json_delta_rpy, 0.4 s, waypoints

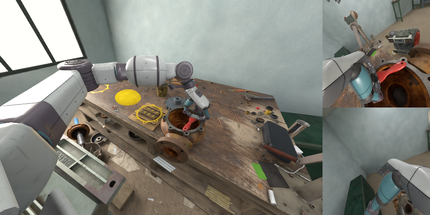R 671 -525 540, 81 -26 -52, -30 -95 0, 119, tips 21 -14 152, 30 130 154, 6 130 155. L 671 122 168, 0 1 -100, 5 100 1, 21, tips 24 -29 134, 26 -86 136, 9 -55 79. Base. Head 32 38. Camera 214 46 570, 67 42 -61, 53 -85 0

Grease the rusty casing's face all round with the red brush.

{"right": {"position": {"x": -0.1, "y": 0.0, "z": -0.7}, "thumb": {"thumb_x": -0.1, "thumb_y": 0.1, "thumb_z": 0.0}, "index": {"index_x": 0.0, "index_y": -0.1, "index_z": 0.0}, "middle": {"middle_x": 0.0, "middle_y": -0.1, "middle_z": 0.0}}, "left": {"position": {"x": 0.0, "y": 0.0, "z": 0.1}, "rotation": {"roll": -0.1, "pitch": -0.3, "yaw": -0.5}, "grip": 0.24, "thumb": {"thumb_x": 0.0, "thumb_y": 4.8, "thumb_z": 0.0}, "index": {"index_x": -1.0, "index_y": -6.4, "index_z": 0.0}, "middle": {"middle_x": 0.0, "middle_y": 1.0, "middle_z": 6.0}}, "base": {"forward": 0.1, "left": -0.1, "turn_left": 0.0}, "head": {"pan": -0.7, "tilt": 0.0}}
